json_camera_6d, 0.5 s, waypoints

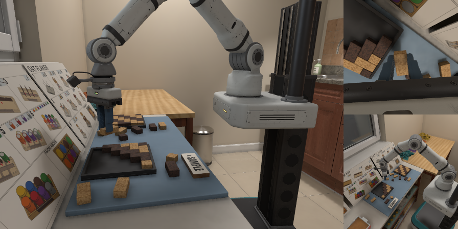R -202 38 683, -1 97 23, -78 -16 61, 24. Camera 278, 1 -97 -23
{"arm": {"position": [-0.202, 0.038, 0.683], "rotation": [-0.631, 0.174, -0.756, -0.776, -0.157, 0.611], "gripper": 0.024}}

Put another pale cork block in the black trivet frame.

{"arm": {"position": [-0.164, 0.057, 0.604], "rotation": [-0.103, 0.225, -0.969, -0.995, -0.036, 0.097], "gripper": 0.000}}
